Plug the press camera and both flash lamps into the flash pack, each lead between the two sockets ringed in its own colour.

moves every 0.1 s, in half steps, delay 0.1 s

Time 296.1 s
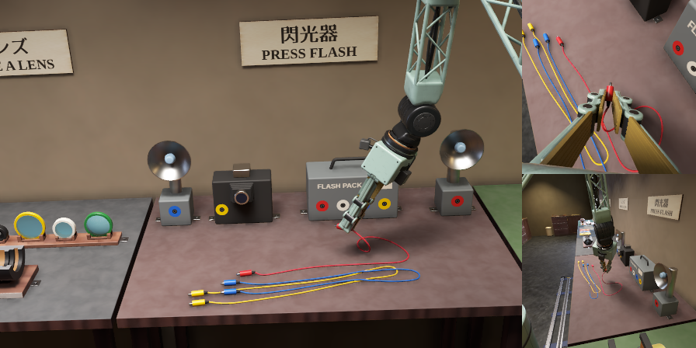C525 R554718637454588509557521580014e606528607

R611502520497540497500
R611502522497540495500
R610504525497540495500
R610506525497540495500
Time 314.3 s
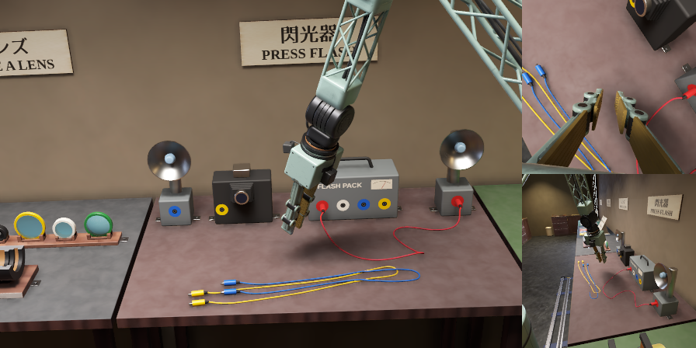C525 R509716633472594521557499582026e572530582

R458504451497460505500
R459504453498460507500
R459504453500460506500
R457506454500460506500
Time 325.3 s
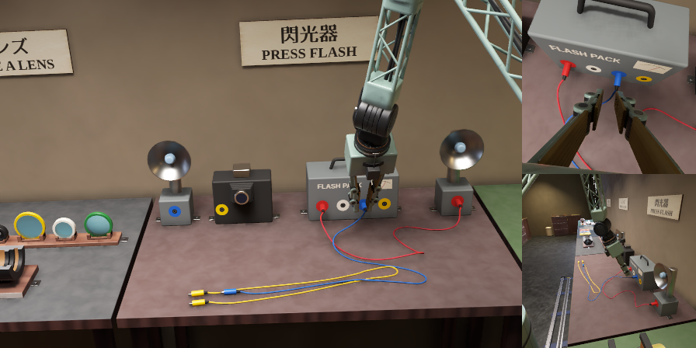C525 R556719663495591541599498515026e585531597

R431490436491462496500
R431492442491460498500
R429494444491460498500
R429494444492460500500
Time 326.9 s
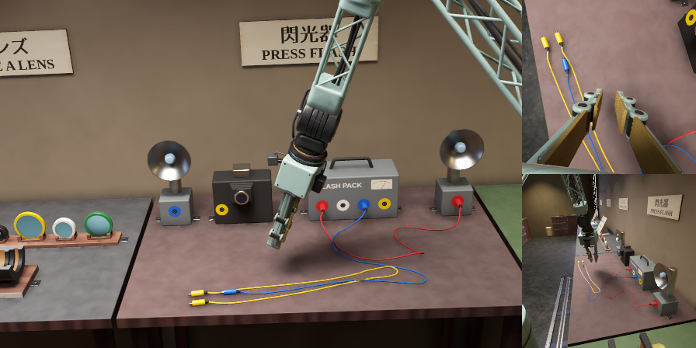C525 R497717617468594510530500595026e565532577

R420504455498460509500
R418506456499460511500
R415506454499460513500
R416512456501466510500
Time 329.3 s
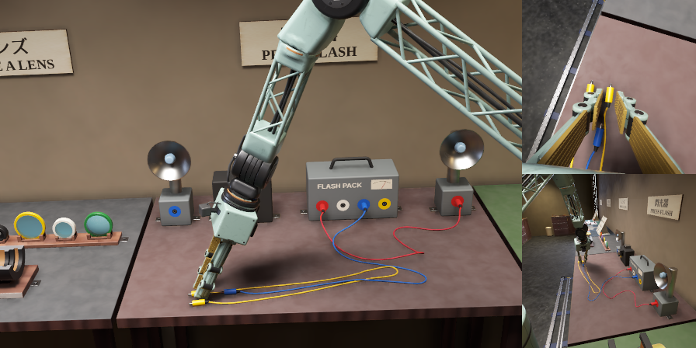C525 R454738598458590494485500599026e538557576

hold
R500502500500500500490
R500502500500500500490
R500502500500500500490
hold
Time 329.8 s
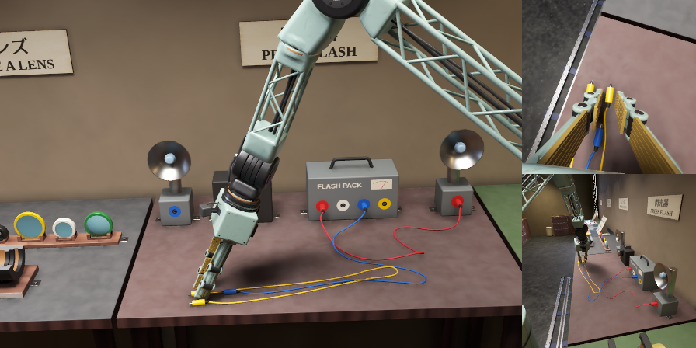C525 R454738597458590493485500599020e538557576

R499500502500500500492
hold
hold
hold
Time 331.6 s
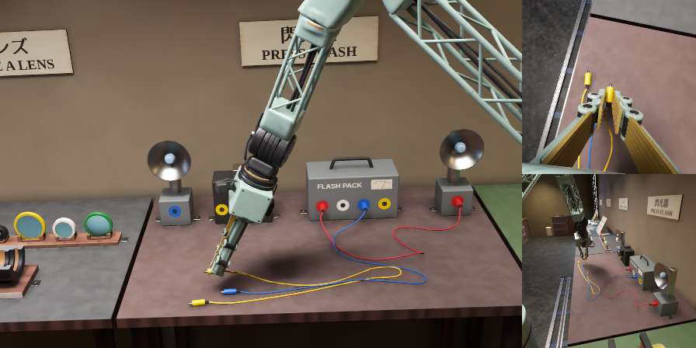C525 R470723604459591501502500600014e552542575

R609486537498538486500
R611492537498538486500
R611496537501540487500
R611502537501540487500
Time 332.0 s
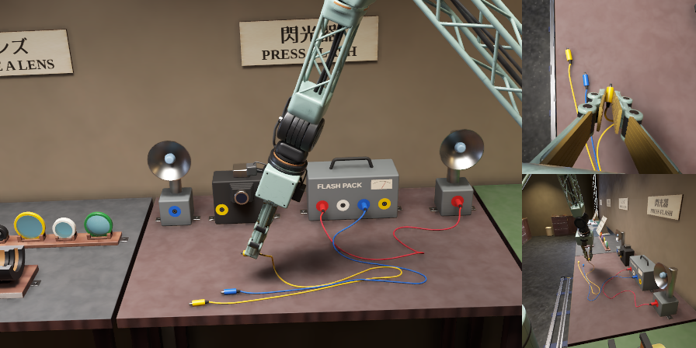C525 R491719613467594509529501596014e563533576

R612504539501540489500
R614508538502540491500
R612508539502540491500
R604508543504540493500
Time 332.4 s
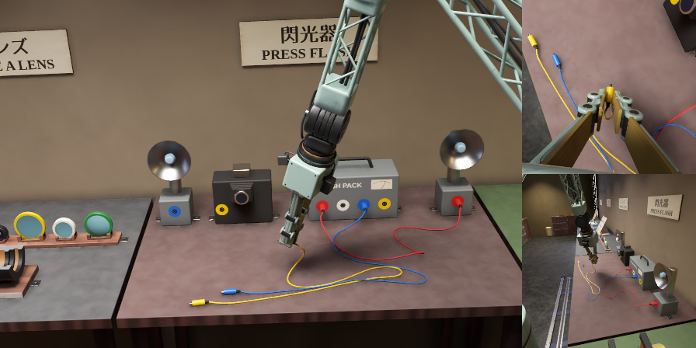C525 R512716623474595518555499583014e572528578

R617522535504540493500
R602506547507540496500
R589504555510542499500
R637550515498540492500
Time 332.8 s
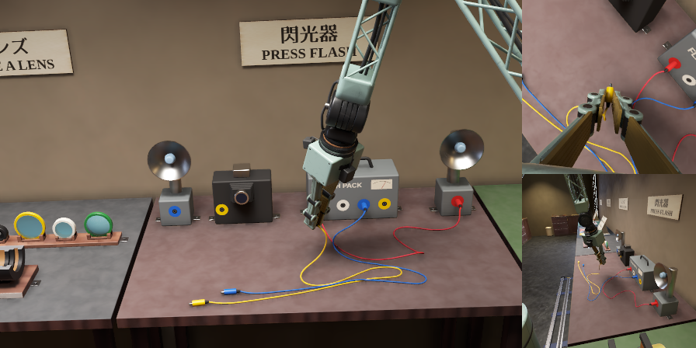C525 R538722629486596523578497562014e577529585

R567482573513536503500
R601524545508542500500
R594516549508538498500
R590512557511540501500
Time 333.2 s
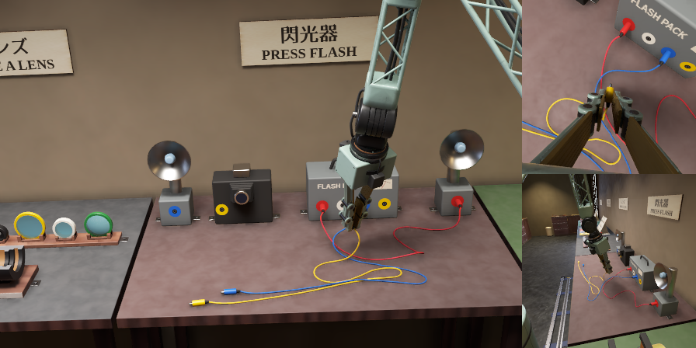C525 R554720643490594533592496539014e585527590

R588518559509540502500
R585518562509540504500
R579522570509538504500
R571526578509534502500
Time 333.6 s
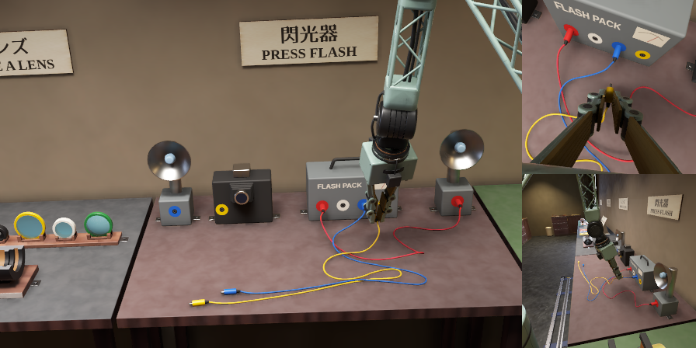C525 R572723657496592539599499512014e591531601

R549524576507526502500
R529520561506516500500
R511512541
R502508522
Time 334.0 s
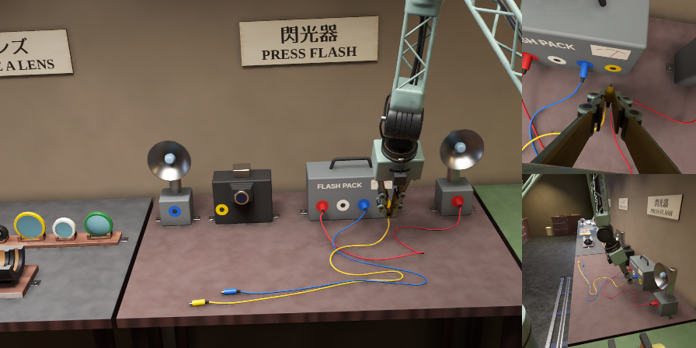C525 R579727670500591542600500499014e594536609

R498502509
hold
hold
hold
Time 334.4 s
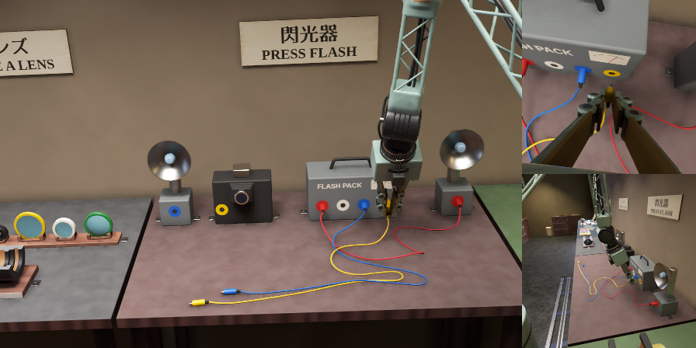C525 R579727671501590543600500499014e594536610

R500500508500500500490
R500498515
R501498518
R501498518501500502500
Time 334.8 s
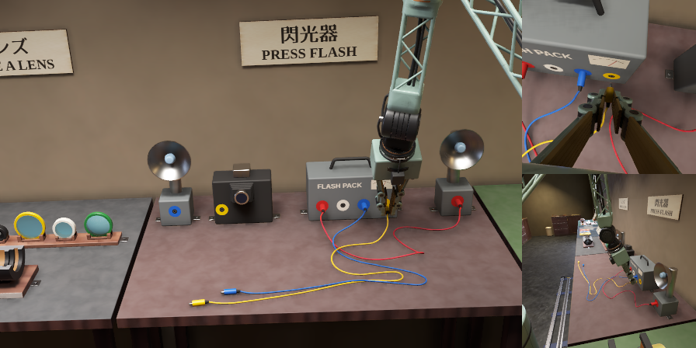C525 R579727674501591543600500499014e594537611

R500498516
R500500515
R499500513
R500500515
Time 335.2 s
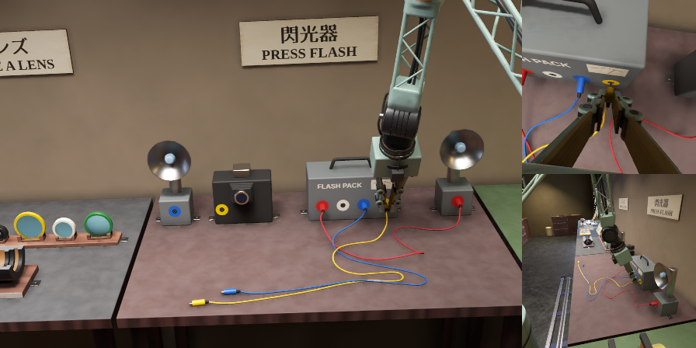C525 R579727676500590543600500499014e595537612

R500498515502500499500
R500498515
R500498516
R501498518504500501500
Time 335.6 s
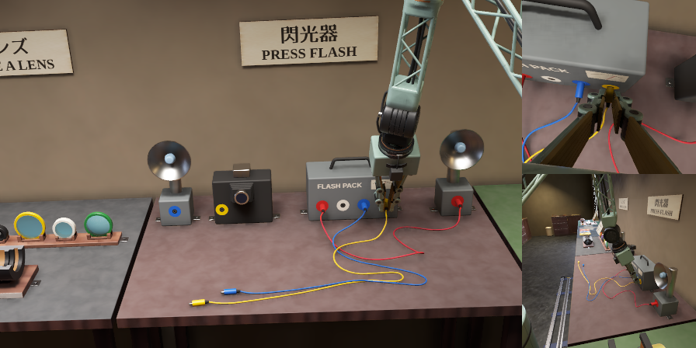C525 R579727679500591542600500500014e596538613

hold
hold
hold
R499498511504502499500
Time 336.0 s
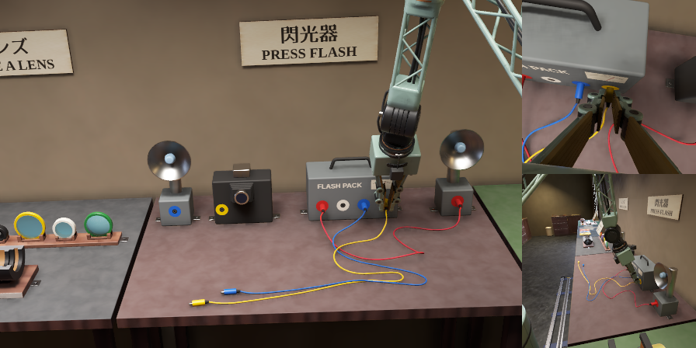C525 R579727679500590543600501500014e596538613

R499498504
R500498500502500499500
R499498498
hold
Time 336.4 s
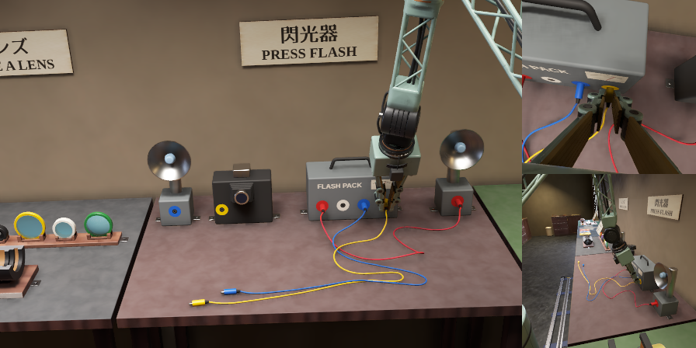C525 R579727679500590543600500500014e596538613

R501500498500502500510
R501498498500500500509
hold
hold
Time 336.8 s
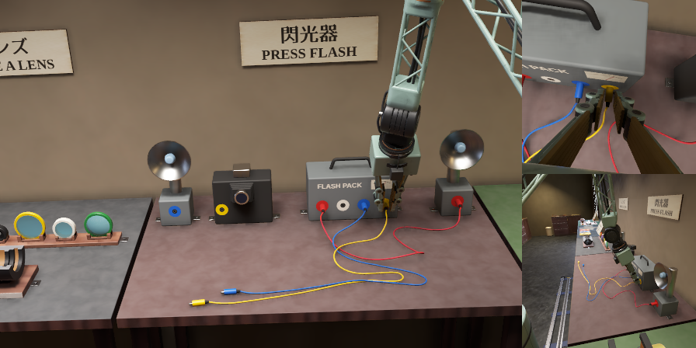C525 R579727678500590543600500500023e596537613

hold
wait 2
R498498494
R498492486
R496480470
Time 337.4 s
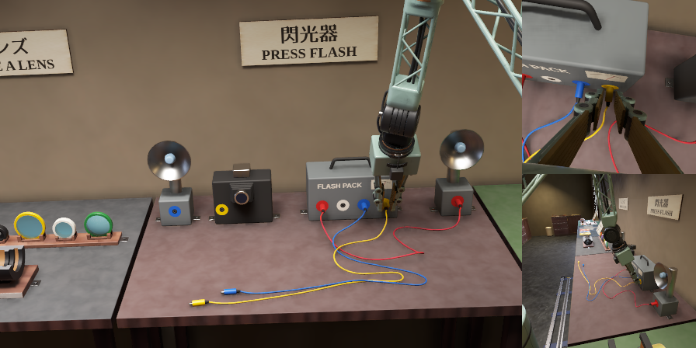C525 R579727677500590543600500499023e596537611

R489472451499494498503
R469468432497482495500
R448472423492472494500
R437480428490466492500
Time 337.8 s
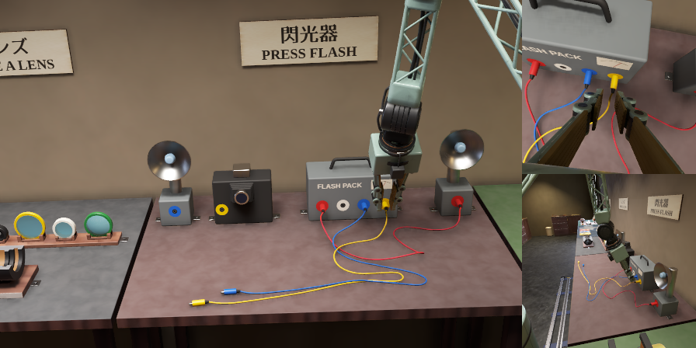C525 R574720666498591542600498508026e594530601

R437488434488464493500
R434492437486462493500
R432492439486462495500
R429494442487460499500
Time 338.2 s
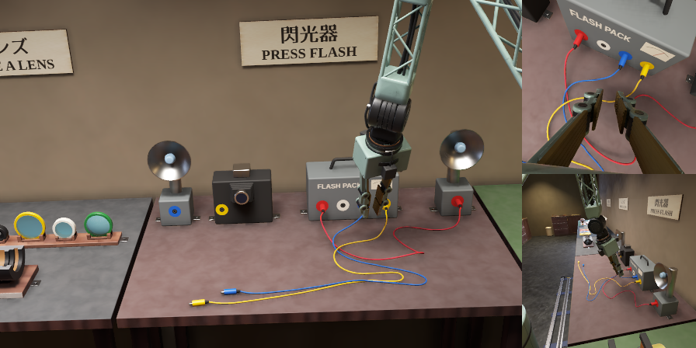C525 R561717652494594534594494534026e589526592

R429496442490460501500
R429496442490460501500
R425494443490460503500
R424496448491460505500
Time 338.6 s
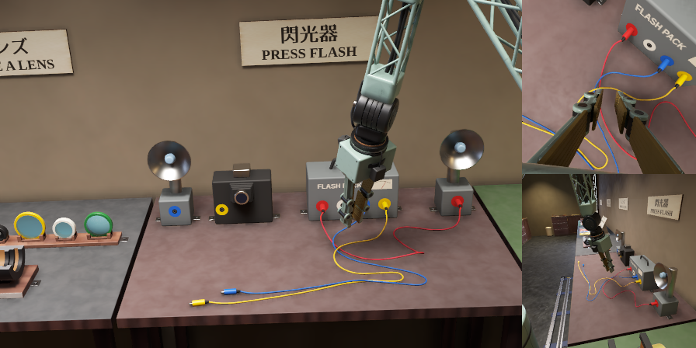C525 R546717639487596526580495559026e584525586

R426496449491462506500
R429496453491464506500
R432496456494466508500
R430498456496464509500
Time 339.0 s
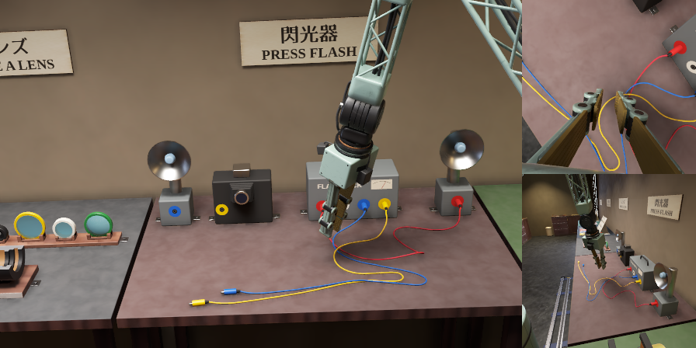C525 R530717626479596516559500580026e580525583

R426498454497462513500
R419500451498460515500
R411500447500456516500
R411504445502456516500
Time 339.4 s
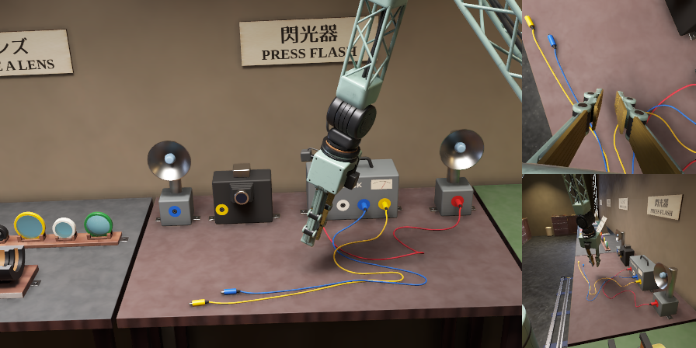C525 R518717618470595510539503592026e575527580

R418506449502460514500
R421506451502462516500
R416510450505462517500
R420514455504468515500
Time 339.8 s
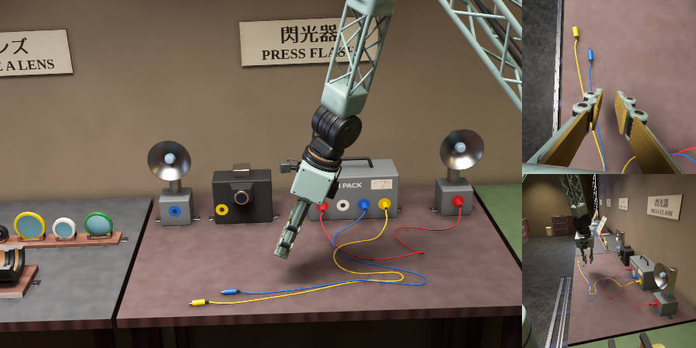C525 R500718606460592502511502599026e567531578

R428516463503476512500
R448516475502484508500
R467514486500492506500
R484508496
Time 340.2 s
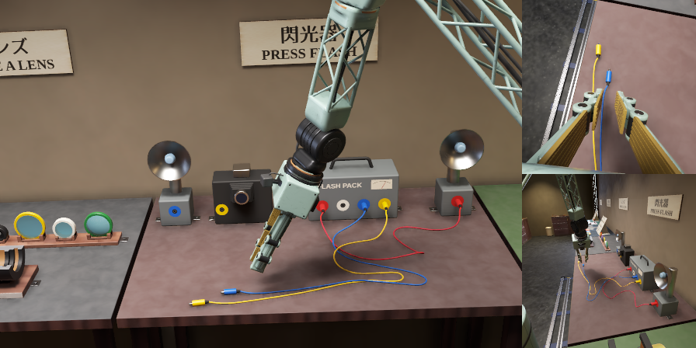C525 R487722598455589498495499600026e560536576

R494504502
hold
hold
R494506500
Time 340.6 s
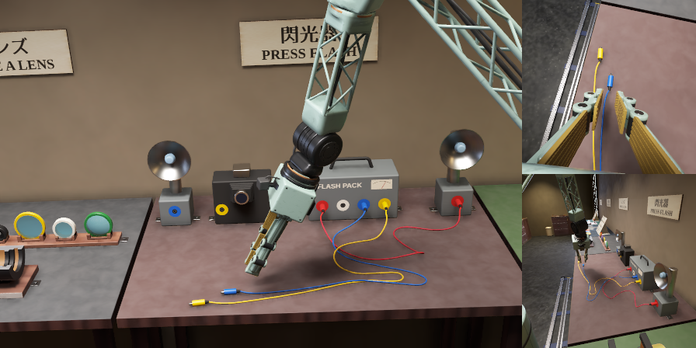C525 R486722598454589497495500600026e559537577

R485512500500498500500
R465530499
R450542499
R452552498
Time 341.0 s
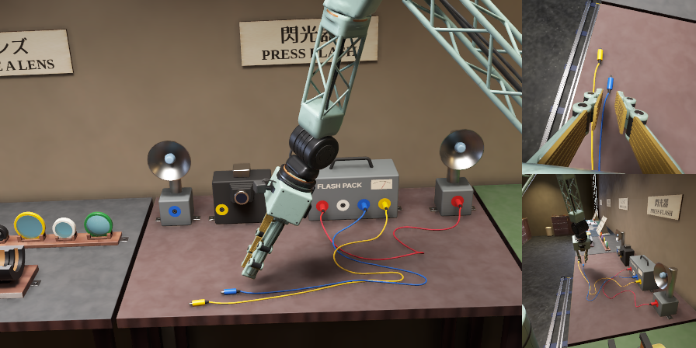C525 R481727598454589497494500600026e553543578

R463548500
R480538501
R490528501
R496514501
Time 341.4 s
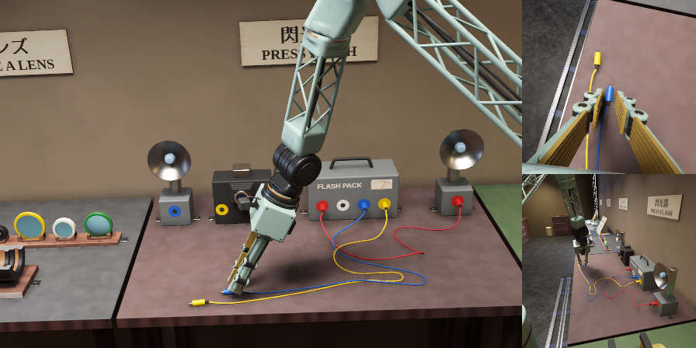C525 R474737598455589497494500600026e546550580

R496508501
hold
hold
hold
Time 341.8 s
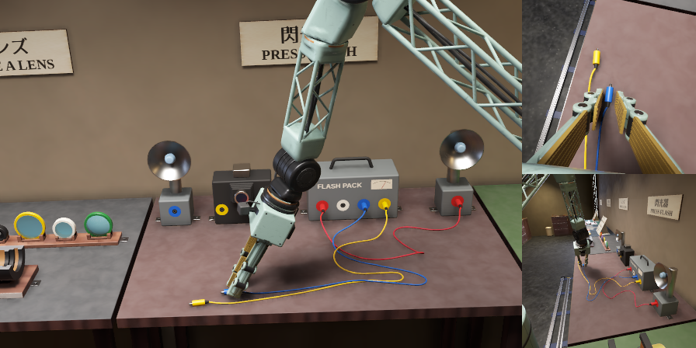C525 R474738598454589497494500600026e546551580

R498504501500498500490
R498502501500498500490
R500504500500500500490
hold
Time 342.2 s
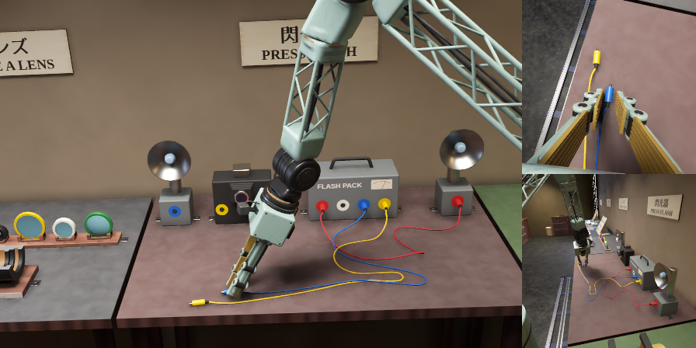C525 R474738598454589497493500600016e546551580

R499502498500500500491
hold
hold
R500502500
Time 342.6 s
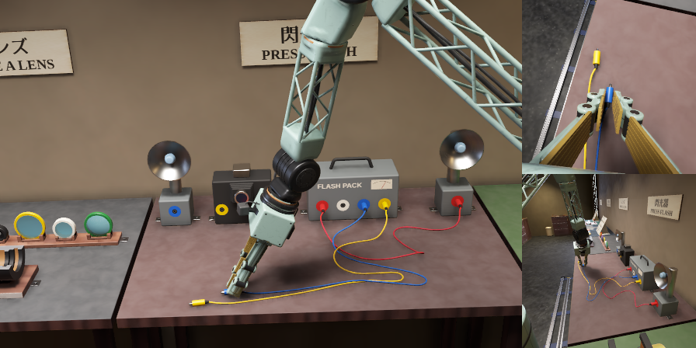C525 R474738598454589497493500600016e546551580

hold
hold
hold
hold
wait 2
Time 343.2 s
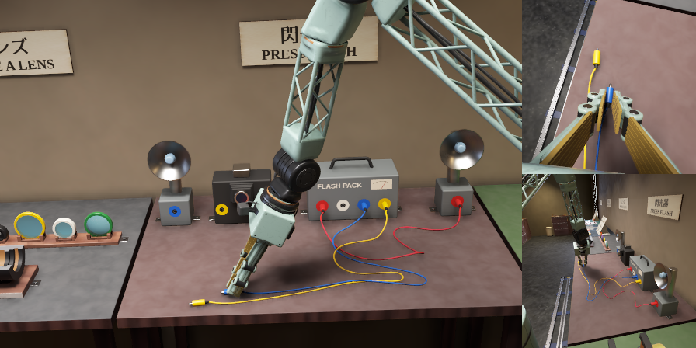C525 R474738598454589497493500600014e546551580

R500496500
R500488500
R497468503502502501500
R490450509504506501500
R475438523506518498500
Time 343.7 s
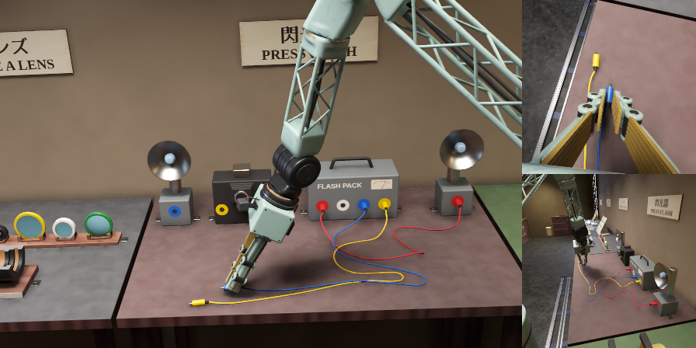C525 R472730599454589500497498600014e548547577

R459442540507530494500
R449454551509538494500
R447466556509540494500
R443474557509540495500
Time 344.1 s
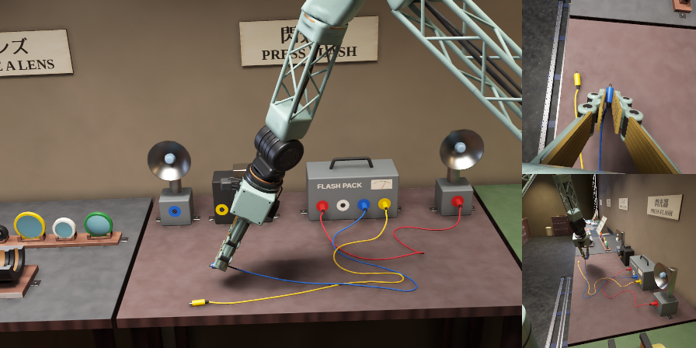C525 R464723608458590513519494598014e548543570

R442478561507540496500
R440480564506540498500
R448486560505540497500
R439480568506540500500
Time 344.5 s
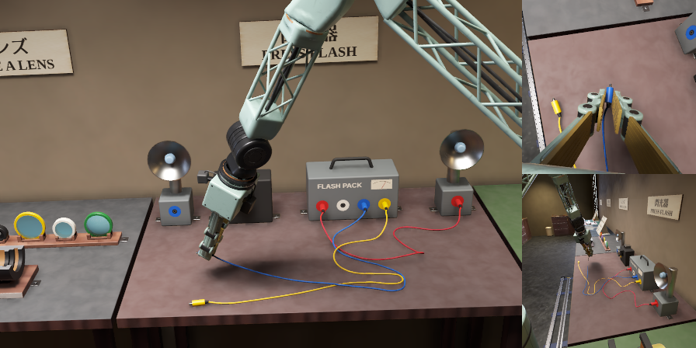C525 R453720620469591527549491587014e543547567

R448494561506542500500
R452498560506542500500
R453500558505540503500
R457502557505540505500
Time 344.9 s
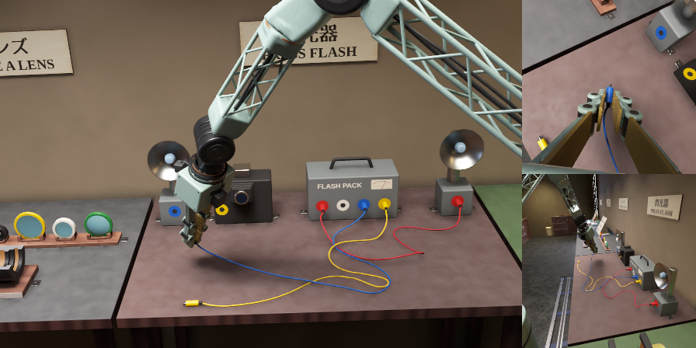C525 R444720631477591536570490571014e535556568

R460504558505540505500
R462506558505540505500
R465510557505540505500
R467512556504540507500
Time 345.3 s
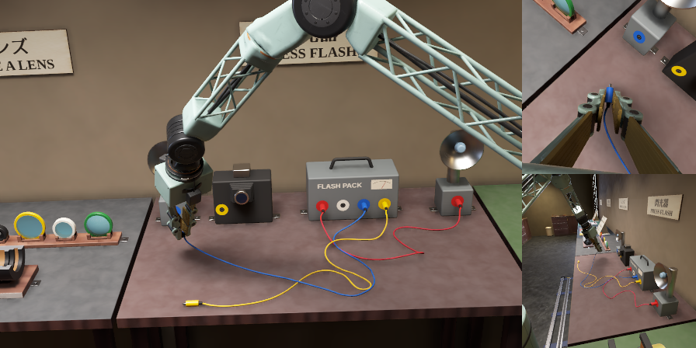C525 R436721642487590541588491547014e528567570

R469512556504540507500
R472514557504538507500
R474514559504538507500
R480516563503538510500
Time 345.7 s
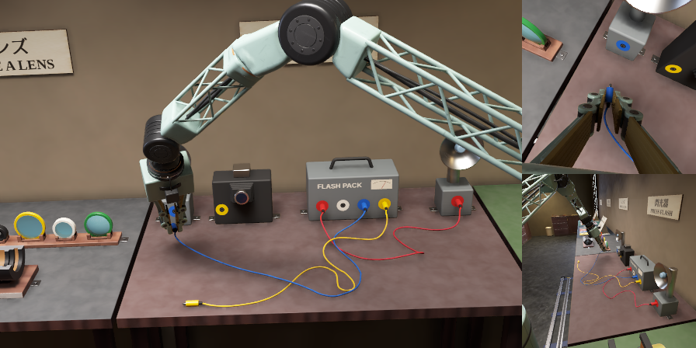C525 R429724655497590544599495516014e521582575

R483518567503536510500
R488518563504526507500
R492516554506514507500
R497510536505506505500
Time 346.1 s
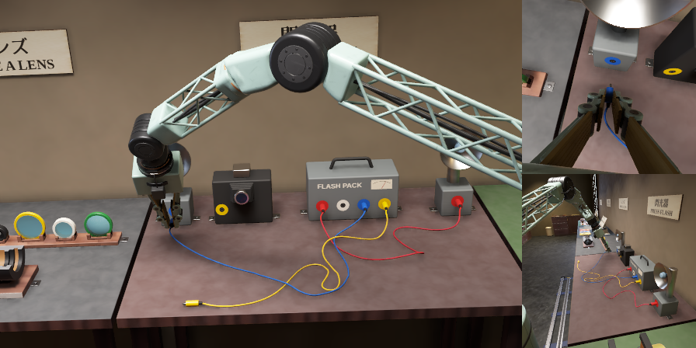C525 R426727668501589545600499499014e518595582

R499504519
R500502506
hold
hold
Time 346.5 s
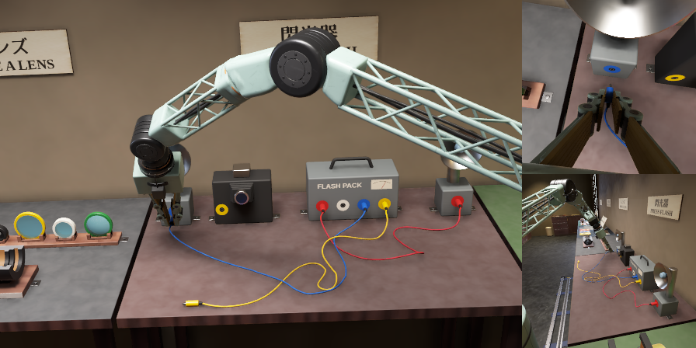C525 R426727669501589546600500499014e518596583

R502500506
R502500514
R502500522
R500498525
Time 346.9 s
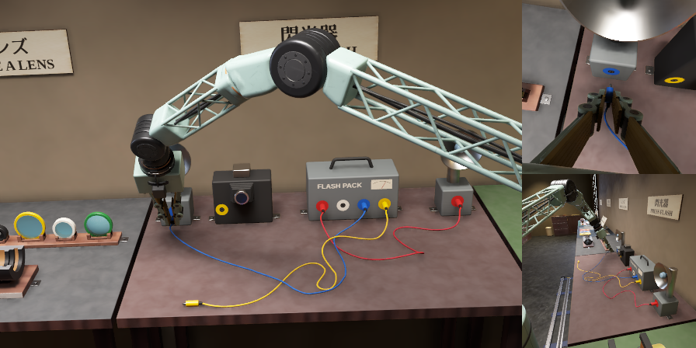C525 R427727672501589546600499499014e518598584

R498498523501498502500
R499498519
R500498516
R500498515
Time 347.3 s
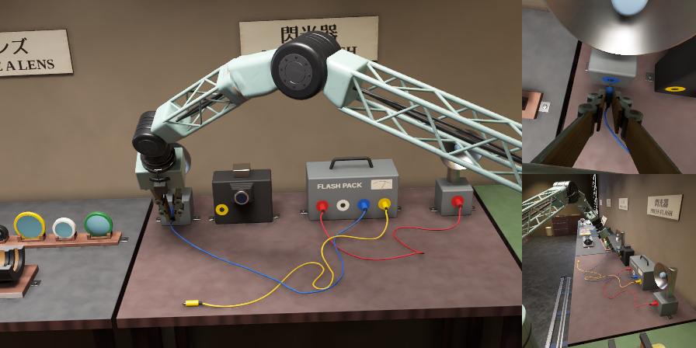C525 R427727676500589546600500500014e519599587

R499500513
R499502513
R502502514
R502500516
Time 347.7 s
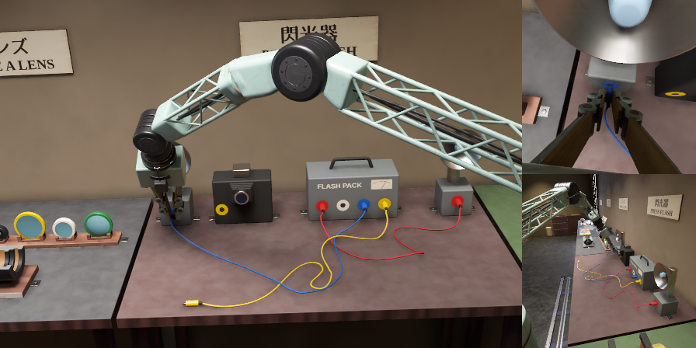C525 R426727679500589546600500500014e519601588

R500500516502500501500
R501500518504500501500
hold
R499500513504500499500
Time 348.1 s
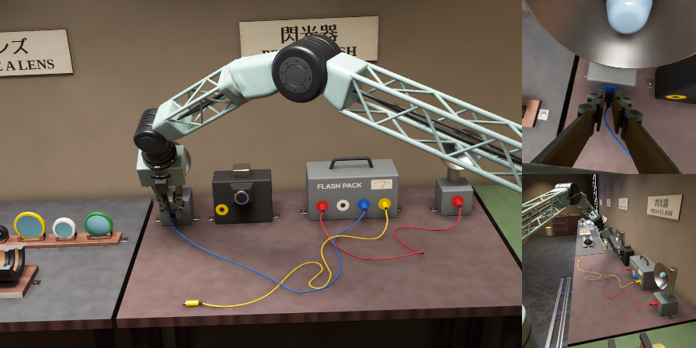C525 R426727680500589546600500500014e519601589

hold
hold
hold
R502500508
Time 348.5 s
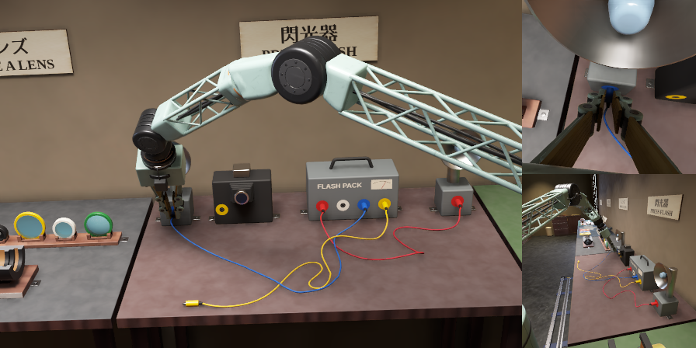C525 R426727680500589546600500499014e519602589

R501500504502500501500
R502500501
R502500499499500498500
R504500499
